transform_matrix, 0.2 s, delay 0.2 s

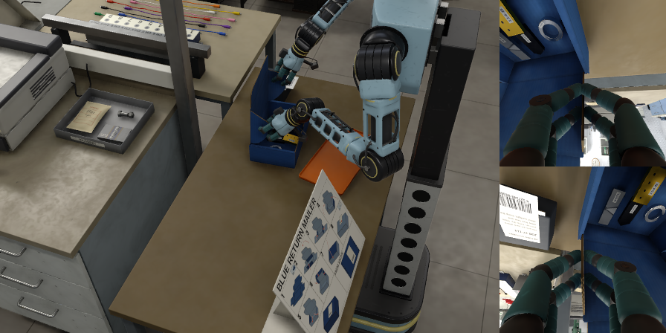R 448 -165 178, 47 14 -87, -30 95 -1, 0, tips 18 -7 131, 19 7 131, -19 7 130, -19 -6 130. L 415 82 158, 68 -13 -72, 19 98 0, 0, tips 19 4 128, 19 -6 130, -19 -6 130, -19 7 131. Base. Camera -50 1432 1491, 25 -64 -72, -94 -33 -4
right matrix: -0.834 -0.297 0.465 0.448 -0.264 0.955 0.137 -0.165 -0.485 -0.009 -0.874 0.178; gripper: 0.000; thumb: 0.018 -0.007 0.131; index: 0.019 0.007 0.131; middle: -0.019 0.007 0.130; ring: -0.019 -0.006 0.130
left matrix: -0.704 0.193 0.683 0.415 0.140 0.981 -0.133 0.082 -0.696 0.002 -0.718 0.158; gripper: 0.000; thumb: 0.019 0.004 0.128; index: 0.019 -0.006 0.130; middle: -0.019 -0.006 0.130; ring: -0.019 0.007 0.131
base: 0.000 0.000 0.000

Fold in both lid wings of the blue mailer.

right matrix: -0.754 0.041 0.656 0.428 0.050 0.999 -0.006 -0.153 -0.655 0.029 -0.755 0.166; thumb: 0.018 0.007 0.124; index: 0.019 -0.014 0.118; middle: -0.019 -0.014 0.118; ring: -0.019 0.013 0.119
left matrix: -0.550 -0.154 0.821 0.399 -0.107 0.988 0.114 0.060 -0.829 -0.025 -0.559 0.143; thumb: 0.019 -0.006 0.123; index: 0.019 0.014 0.119; middle: -0.019 0.013 0.119; ring: -0.019 -0.014 0.119
